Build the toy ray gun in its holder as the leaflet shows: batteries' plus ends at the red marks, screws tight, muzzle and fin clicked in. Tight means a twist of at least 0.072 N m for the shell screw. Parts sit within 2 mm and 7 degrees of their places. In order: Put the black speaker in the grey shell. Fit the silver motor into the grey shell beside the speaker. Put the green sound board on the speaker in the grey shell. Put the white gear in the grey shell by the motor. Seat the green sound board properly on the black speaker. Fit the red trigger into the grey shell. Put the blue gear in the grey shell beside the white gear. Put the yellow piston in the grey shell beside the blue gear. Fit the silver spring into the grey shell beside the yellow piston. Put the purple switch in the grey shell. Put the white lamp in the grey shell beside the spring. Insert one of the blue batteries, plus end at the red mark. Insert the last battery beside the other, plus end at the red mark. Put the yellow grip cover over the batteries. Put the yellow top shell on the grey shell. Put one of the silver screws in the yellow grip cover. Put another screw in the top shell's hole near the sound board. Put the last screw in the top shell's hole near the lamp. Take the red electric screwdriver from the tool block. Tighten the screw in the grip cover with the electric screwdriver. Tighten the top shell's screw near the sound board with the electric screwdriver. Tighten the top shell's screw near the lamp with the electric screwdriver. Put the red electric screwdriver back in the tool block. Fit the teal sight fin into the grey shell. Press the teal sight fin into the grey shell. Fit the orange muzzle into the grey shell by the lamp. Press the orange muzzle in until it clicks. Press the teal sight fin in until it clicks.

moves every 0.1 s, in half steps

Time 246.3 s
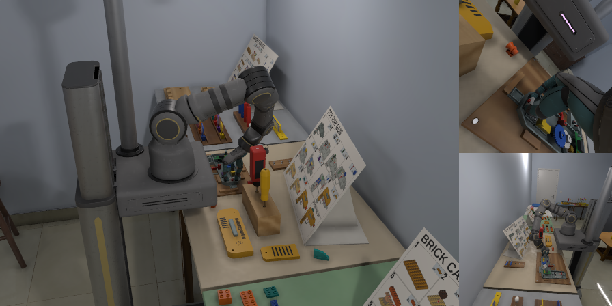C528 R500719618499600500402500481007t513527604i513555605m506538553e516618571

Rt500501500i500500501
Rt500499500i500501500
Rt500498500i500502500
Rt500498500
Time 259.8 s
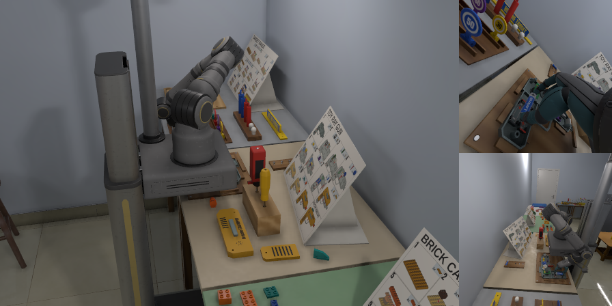C528 R469712661509600501598491518029t512511605i513567606m506538553e497615641

hold
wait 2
R501512494502498499500e500514507
R500524490503496498500e496522512
R502528489
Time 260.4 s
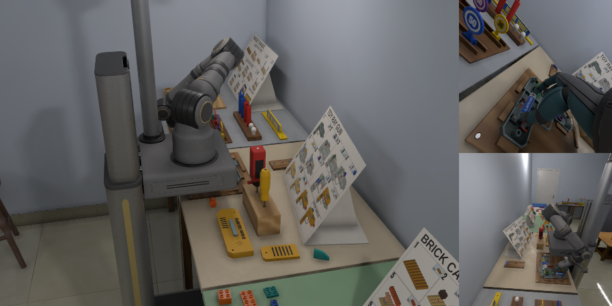C528 R469713661509600502598490519029t512511605i513567606m506538553e497617642

R502526492
R502520496
R502518499
R501512497
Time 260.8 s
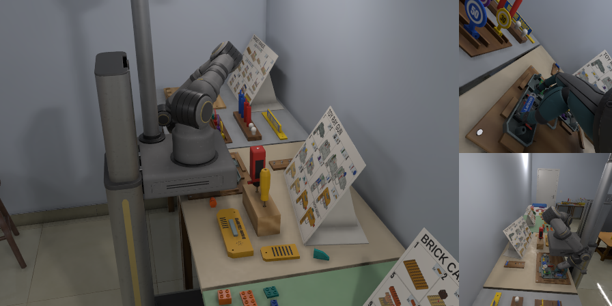C528 R469717660510599503597490520029t512511605i513567606m506538553e496620644

R498506497
hold
R499500498501500502500
R502500499500500510500
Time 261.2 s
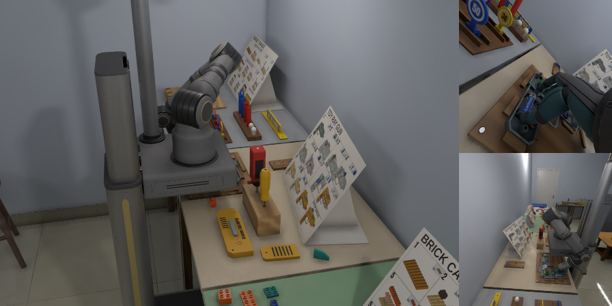C528 R469718660510599503597490520029t512511605i513567606m506538553e496621644

R504502499497500517500
R507504500497500517500
R504506499
hold
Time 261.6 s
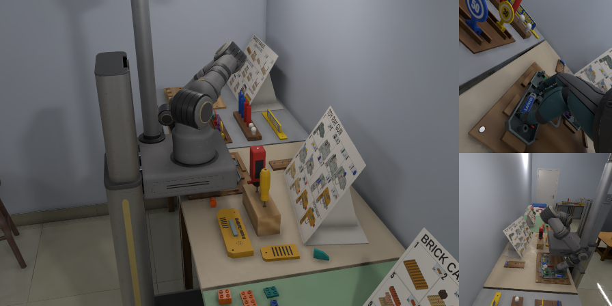C528 R469719660502600502598497520029t512511605i513567606m506538553e500620642

R502502499
hold
hold
Rt501506500i500494500
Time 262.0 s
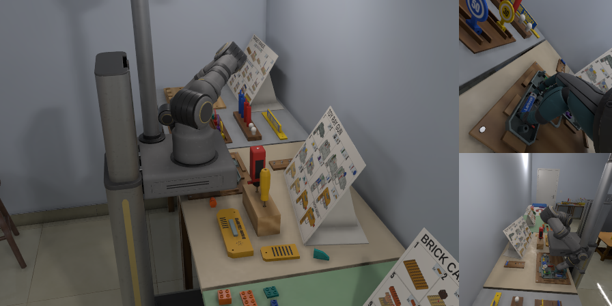C528 R469719660502600502598498520029t512511605i513567606m506538553e500620642

Rt500501500i500500501
Rt500499500i500501500
Rt500498500i500501500
Rt500498500i500502500
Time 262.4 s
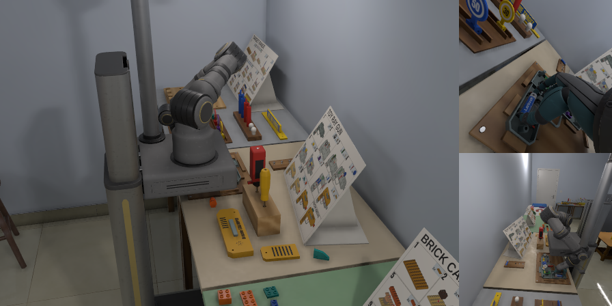C528 R469719660502600501598498520033t512508605i513570606m506538553e500620642

Rt500497500i500503500
hold
Rt500499500m500499502
R503490498m500500505
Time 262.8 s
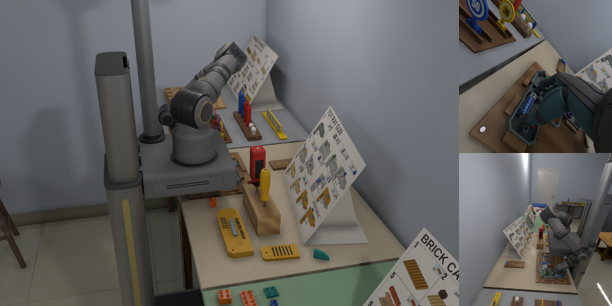C528 R469719660501600501598498520036t512506605i513572606m506537554e500620642

R503474498m500500506
R504460495m500500505
R502456489m499500505
R502462489m499499504
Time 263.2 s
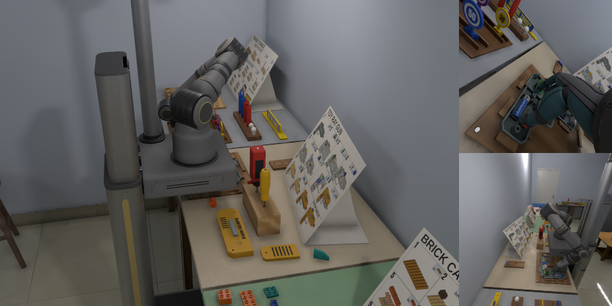C528 R469714659501600502598498520036t512506605i513572606m505537560e501616639

R503476491
Rm500500501
hold
hold
hold
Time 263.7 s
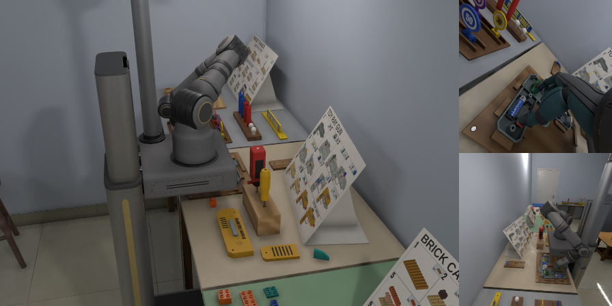C528 R470712658501600502598498520035t512506605i513572606m505537562e501613638

R494512502498500501500t501504500i500498500
R490522507497500502500
R490528507
R495526503t500504500i500498500e499526513
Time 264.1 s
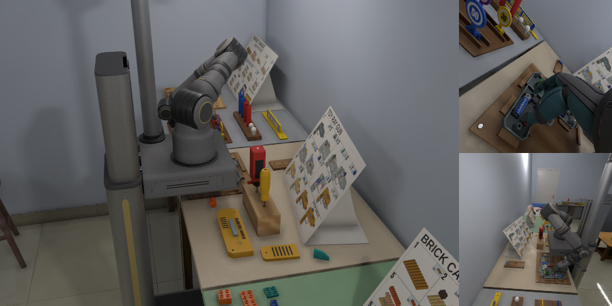C528 R468715659501600500598499520031t513510605i513571606m505537562e500616640

R497518499i500497500
R499510498
R498504497i500497500
R498504497t500502499i500498499
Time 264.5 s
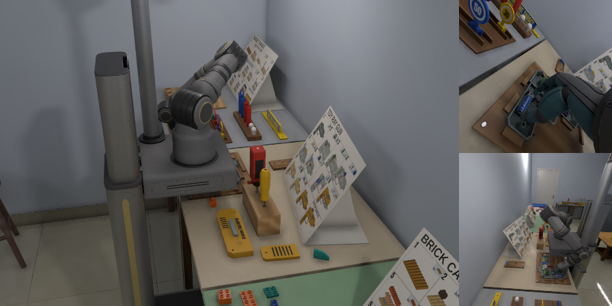C528 R467717659501600500598500520027t513512605i513567606m505537562e500618641

R496504498t500507499i500494499m500500499
R496504498t500501500i500498500m500500501
R499504498t500498500
R499504498i500502500m500500501
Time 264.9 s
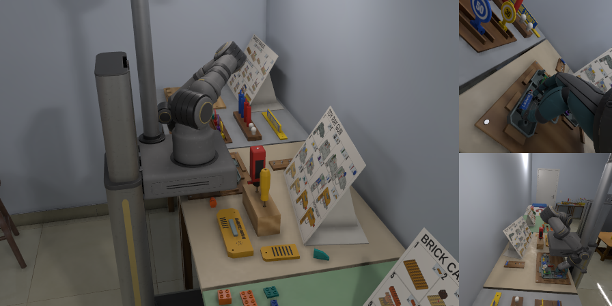C528 R467718659501600500598499520023t513515604i513565606m505537562e499619642

R502504499t500498500
R502504499
R502502499
hold
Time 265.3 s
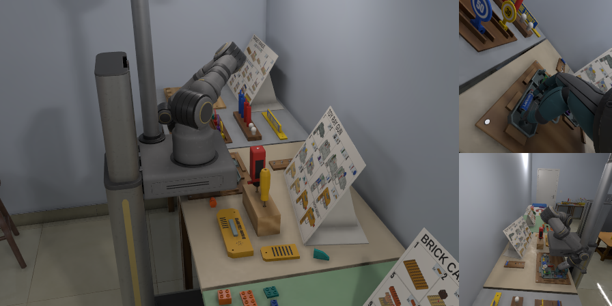C528 R467718659501600500598499520025t513513604i513566605m505537563e499620642

hold
R501488497t500494500i500506500
R502474496t500491500i500511500
R508458494
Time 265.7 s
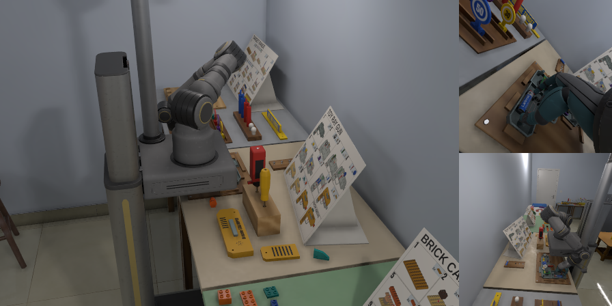C528 R467716659501600500598499520035t513507604i513573605m505537563e499619641

R513454491i500504500
R512466492
hold
R505492497
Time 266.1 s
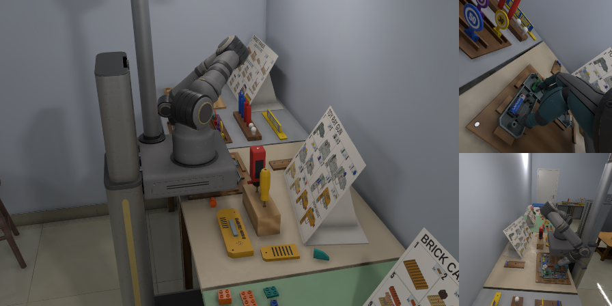C528 R468711658500600500598500520039t513504604i513575605m505537563e501614638

hold
hold
hold
R528500498501512502500t500499500i500501500
R558500500501524502500
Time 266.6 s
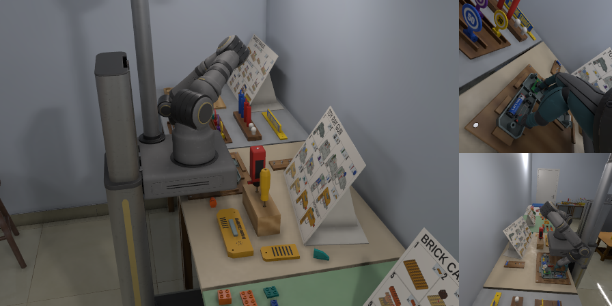C528 R469711658500600500598500519039t513504604i513575605m505537563e502613637

R593500498500540500500e551490458
R614500498500550500500e559490448
R629498498500556500500e559490441
R634498499500556500500e553490440
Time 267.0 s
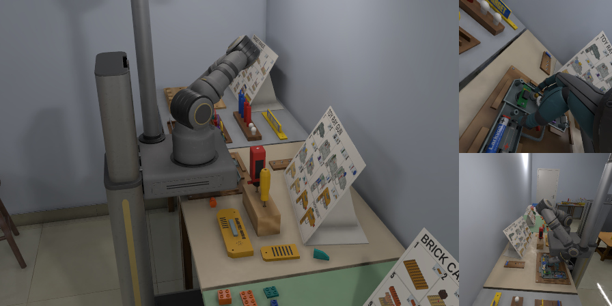C528 R486711658500600500600500493040t513503604i513576605m505537563e511611629

R634500499500558500500
R634500499500558500500
R633500497500558500500
R633498497500558500500
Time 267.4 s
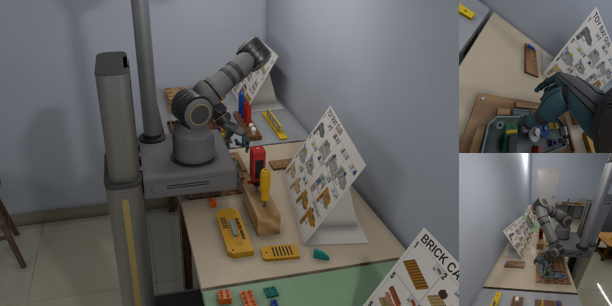C528 R508711658499600500592501461040t513503604i513576605m505537563e518611620

R635498496499558498500
R634500499499556498500e531524472
R634500499500556500500
R633500497502558499500
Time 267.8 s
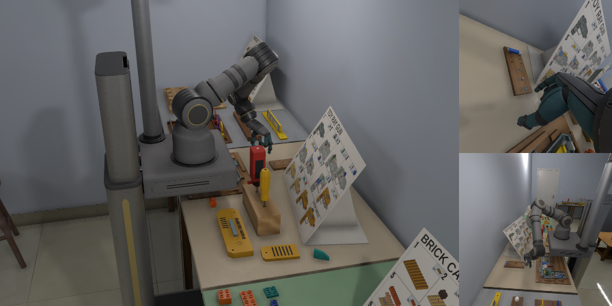C528 R531711658499600499574500433040t513503604i513576605m505537563e523614615

R633500497502558499500
R633500497499558498500
R633500497500556500500
R629500498502554499500
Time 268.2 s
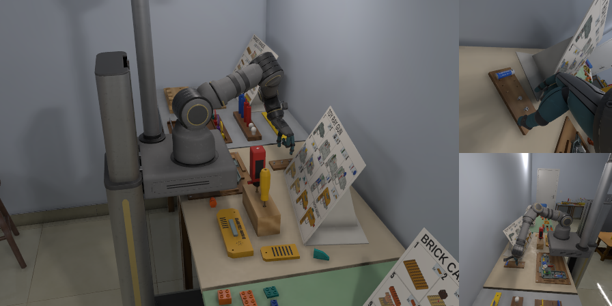C528 R553711658499600499547500412040t513503604i513576605m505537563e526622615

R610502498502548499500
R587504497501538497500
R552504499
R526502499501510497500
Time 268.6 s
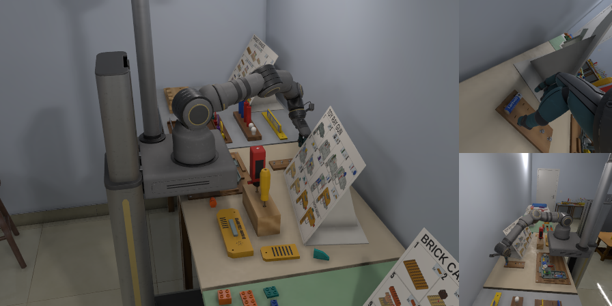C528 R569712657499600500525500403040t513503604i513576605m505537563e527632619

R509500499
hold
hold
R508518502500504500500
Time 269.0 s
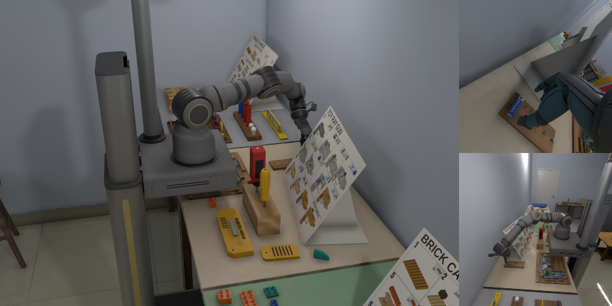C528 R570712657500600500524500403040t513503604i513576605m505537563e527633620

R514538507500506500500
R514548507
R508542504t500503500i500497500
R503528501t500506500i500495500
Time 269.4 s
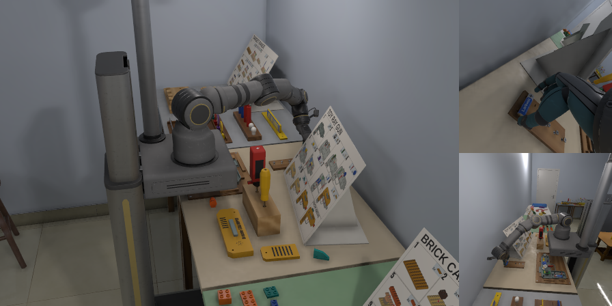C528 R572719659499600500521500402038t513504604i513574605m505537563e525640623

Ri500495500
R502504499t500505500i500495500
Rt500504500i500495500
Rt500504500i500495500
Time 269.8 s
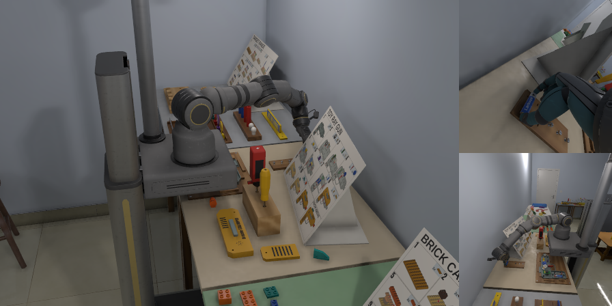C528 R572721659500600500521500402031t513509604i513569605m505537563e525642624

Rt500501500i500498500
Rt500505500i500495500m500500499
Rt501509499i501491499m500500497
Rt501511499i501489499
R499496498t501512499i501488499m500500497
R499476498m500500497
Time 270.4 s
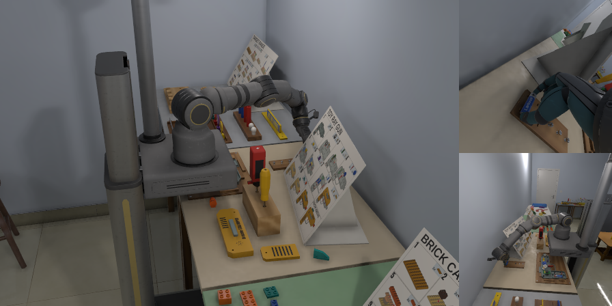C528 R572720659500600500521500402029t513511604i513568605m505537559e525642624

R497456499502498499500
R494450502502482499500m500500497
R486458505500464500500
R478472507497448499500
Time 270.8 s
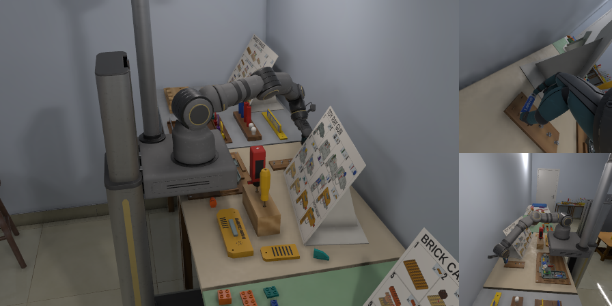C528 R571713659500600500533500406029t513511604i513567605m505537556e526634621

R474480508497438499500m500500498
R472486509499432498500
R471488510500430500500
R471488510500430500500m500501498
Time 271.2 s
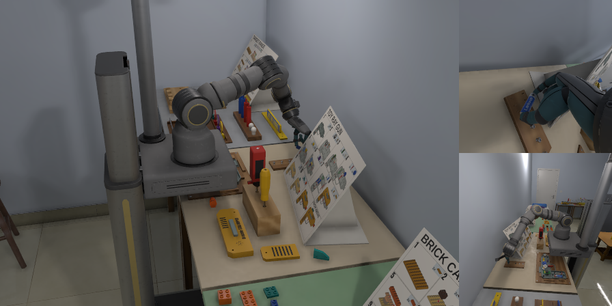C528 R566711661501600500566499425029t513511604i513567605m505537555e526624616

R471488510498432501500e498454468
R471490510498432501500
R471490510500432500500
R471490510500430500500
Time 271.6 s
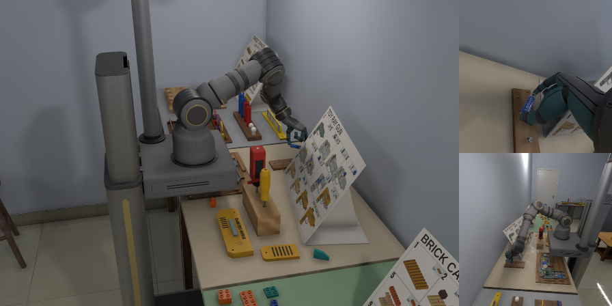C528 R561709663502600499590498457029t513511604i513567605m505538553e526616611

R471488510500430500500
R471488510499430498500
R471488510500432500500
R471490510502432499500
